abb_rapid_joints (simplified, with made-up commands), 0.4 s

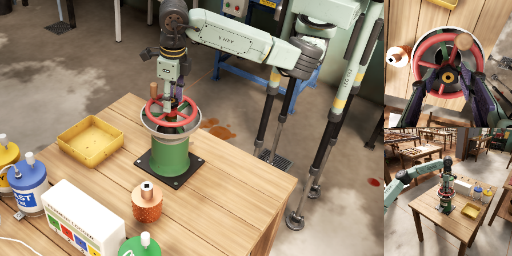R joints -18 110 78 65 75 109 21, 792 -172 248, 0 0 -100, -96 -30 0, 47. Torso joints 618. Base. Camera 1479 342 902, -63 -41 -66, -58 81 6
MoveAbsJ [-18.2,110.4,78.0,65.1,75.5,108.8,21.3], v10, fine, tool0;
g_MoveTo 46.5;
Set_torso [618.0];
Set_base [0.0,0.0,0.0];

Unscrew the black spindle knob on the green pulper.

MoveAbsJ [-17.7,108.6,75.3,65.1,78.3,110.6,73.2], v30, fine, tool0;
